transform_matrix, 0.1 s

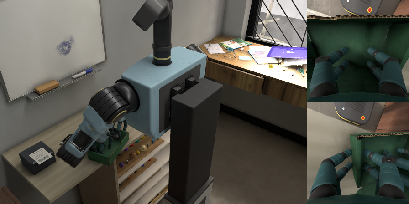R 395 -66 883, -9 27 -96, -30 91 29, 23, tips 19 -20 131, 19 19 131, -19 19 131, -19 -20 131. L 375 61 868, 4 1 -100, -30 95 0, 43, tips 19 29 131, 19 -30 131, -19 -30 131, -19 30 131. Base. Camera -526 713 1865, 55 -63 -55, -76 -65 0
right matrix: -0.949 -0.301 -0.092 0.395 -0.315 0.909 0.272 -0.066 0.002 0.287 -0.958 0.883; gripper: 0.023; thumb: 0.019 -0.020 0.131; index: 0.019 0.019 0.131; middle: -0.019 0.019 0.131; ring: -0.019 -0.020 0.131
left matrix: -0.952 -0.303 0.036 0.375 -0.303 0.953 0.013 0.061 -0.038 0.002 -0.999 0.868; gripper: 0.043; thumb: 0.019 0.029 0.131; index: 0.019 -0.030 0.131; middle: -0.019 -0.030 0.131; ring: -0.019 0.030 0.131
base: 0.000 0.000 0.000

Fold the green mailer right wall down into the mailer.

right matrix: -0.952 -0.305 -0.031 0.396 -0.306 0.948 0.085 -0.064 0.004 0.091 -0.996 0.876; gripper: 0.021; index: 0.019 0.017 0.130; middle: -0.019 0.017 0.130
left matrix: -0.950 -0.308 0.046 0.374 -0.307 0.951 0.019 0.062 -0.050 0.004 -0.999 0.860; gripper: 0.054; thumb: 0.019 0.034 0.132; index: 0.019 -0.037 0.132
